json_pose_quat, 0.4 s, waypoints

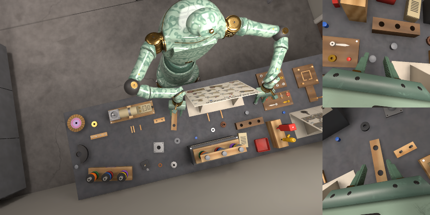R 520 -195 75, 51 -14 -85, -27 -96 -1, 56. L 568 399 77, 52 -8 -85, -14 -99 1, 43. Base. Camera 609 -329 1405, -12 3 -99, 23 97 1
{"right": {"position": [0.520, -0.195, 0.075], "rotation": [0.035, 0.952, -0.133, 0.274], "gripper": 0.056}, "left": {"position": [0.568, 0.399, 0.077], "rotation": [0.023, 0.959, -0.068, 0.274], "gripper": 0.043}, "base": [0.000, 0.000, 0.000]}

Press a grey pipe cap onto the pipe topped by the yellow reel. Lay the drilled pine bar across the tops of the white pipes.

{"right": {"position": [0.520, -0.196, 0.075], "rotation": [0.034, 0.952, -0.126, 0.275]}, "left": {"position": [0.564, 0.399, 0.076], "rotation": [0.025, 0.960, -0.068, 0.272]}, "base": [0.000, 0.001, 0.000]}
